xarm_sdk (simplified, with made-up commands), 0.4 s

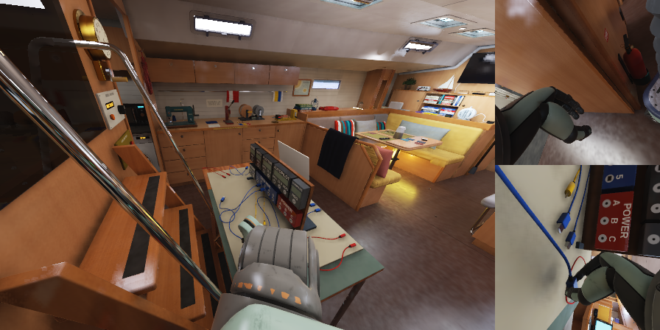R -18 -565 874, -62 25 -74, -37 -93 0, 5, tips 13 27 104, 13 51 106, 5 38 53. L 134 340 609, 0 -1 -100, -98 17 0, 22, tips 12 -22 104, 18 -57 105, 4 -57 105. Base. Head -75 27. Camera 30 -88 1511, 21 -86 -47, -97 -26 3
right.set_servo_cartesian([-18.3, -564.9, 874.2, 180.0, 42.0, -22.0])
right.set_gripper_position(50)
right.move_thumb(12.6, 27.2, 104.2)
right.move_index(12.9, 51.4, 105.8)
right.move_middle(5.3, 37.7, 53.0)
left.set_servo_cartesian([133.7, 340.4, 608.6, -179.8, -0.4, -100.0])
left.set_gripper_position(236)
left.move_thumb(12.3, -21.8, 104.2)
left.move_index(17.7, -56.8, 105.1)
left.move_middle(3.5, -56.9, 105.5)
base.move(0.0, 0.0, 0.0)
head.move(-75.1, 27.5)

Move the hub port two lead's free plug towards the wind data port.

right.set_servo_cartesian([19.0, -600.7, 882.5, 180.0, 42.0, -13.5])
right.set_gripper_position(0)
right.move_thumb(13.6, 35.6, 102.1)
right.move_index(13.9, 43.1, 103.4)
right.move_middle(5.3, 37.8, 52.9)
left.set_servo_cartesian([133.8, 340.4, 608.6, -179.9, -0.4, -99.9])
left.set_gripper_position(241)
left.move_thumb(12.4, -21.7, 104.2)
left.move_index(17.7, -57.6, 105.3)
